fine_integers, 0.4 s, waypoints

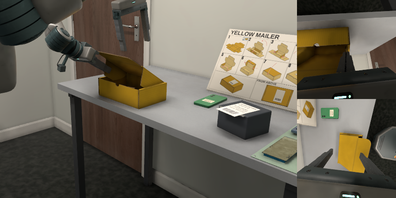R 638 1 231, 22 0 -98, -97 4 -22, 111. L 611 141 108, 84 0 -54, -4 100 -7, 2. Base. Camera -204 -858 403, 70 65 -31, 69 -73 2
63771,73,23147,-20628,21451,-2344,11142,61088,14062,10792,-868,21451,-527,231,0,0,0

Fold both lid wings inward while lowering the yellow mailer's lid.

63108,782,21650,-21167,21061,-2214,12800,61073,14054,10763,-868,21455,-524,2431,1,6,0
